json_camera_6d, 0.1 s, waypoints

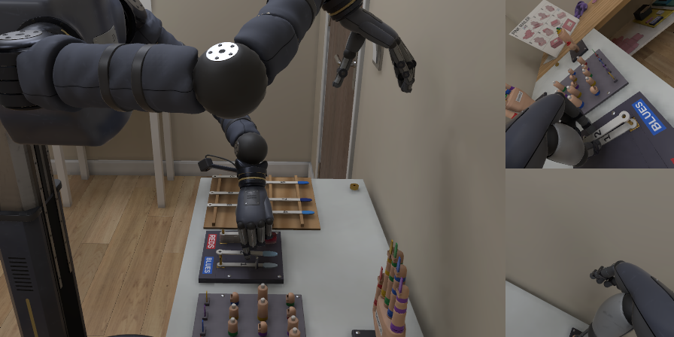R 212 -155 918, -1 89 45, 100 3 -5, 96, tips 15 -12 123, 21 106 124, 4 106 125, -13 107 122, -28 104 102. L -11 177 1100, 3 93 37, -1 -37 93, 1, tips 15 -35 125, 16 -59 126, 7 -43 72, -10 -40 64, -21 -39 58. Camera 699, 0 -89 -45
{"right": {"position": [0.212, -0.155, 0.918], "rotation": [0.061, -0.449, 0.891, 0.998, 0.032, -0.053], "gripper": 0.096, "thumb": [0.015, -0.012, 0.123], "index": [0.021, 0.106, 0.124], "middle": [0.004, 0.106, 0.125], "ring": [-0.013, 0.107, 0.122], "little": [-0.028, 0.104, 0.102]}, "left": {"position": [-0.011, 0.177, 1.100], "rotation": [-0.999, 0.034, 0.000, -0.013, -0.371, 0.928], "gripper": 0.001, "thumb": [0.015, -0.035, 0.125], "index": [0.016, -0.059, 0.126], "middle": [0.007, -0.043, 0.072], "ring": [-0.010, -0.040, 0.064], "little": [-0.021, -0.039, 0.058]}}

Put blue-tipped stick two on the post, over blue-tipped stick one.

{"right": {"position": [0.212, -0.156, 0.918], "rotation": [0.069, -0.449, 0.891, 0.998, 0.035, -0.059], "gripper": 0.096, "thumb": [0.015, -0.012, 0.123], "index": [0.021, 0.106, 0.124], "middle": [0.004, 0.106, 0.125], "ring": [-0.013, 0.107, 0.122], "little": [-0.028, 0.104, 0.102]}, "left": {"position": [-0.012, 0.178, 1.098], "rotation": [-0.999, 0.034, 0.001, -0.012, -0.371, 0.928], "gripper": 0.000, "thumb": [0.015, -0.038, 0.125], "index": [0.016, -0.057, 0.125], "middle": [0.007, -0.043, 0.072], "ring": [-0.009, -0.041, 0.065], "little": [-0.021, -0.039, 0.058]}}
